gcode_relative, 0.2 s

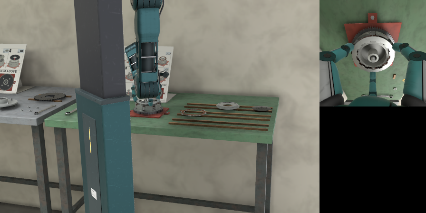R 238 278 914, 0 0 -100, -99 -16 0, 104, tips 0 -60 153, 53 31 152, -52 30 152. Base. Camera -745 -1385 1404, 51 82 -26, 84 -54 -3

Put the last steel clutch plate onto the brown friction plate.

G91 G1 X0.0 Y0.0 Z0.0 A0.0 B0.0 C0.0 S106.2
M100 (thumb) 0.0 -2.1 0.0
M100 (index) 1.6 0.5 0.0
M100 (middle) -1.6 1.6 0.0
